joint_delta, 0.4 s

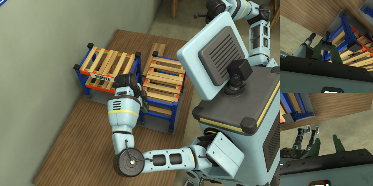R joints 160 61 -94 114 123 -110 38, 380 -299 367, 0 0 -100, 36 -93 0, 41. L joints 145 52 -93 105 130 -101 -81, 413 225 314, -27 -21 -94, 64 -77 -1, 28. Torso joints 382. Base. Camera 71 638 1198, 38 -43 -82, -79 -61 -4

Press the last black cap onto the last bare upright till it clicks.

R500499500499500500500500 L551411556567602514546472 B500500500
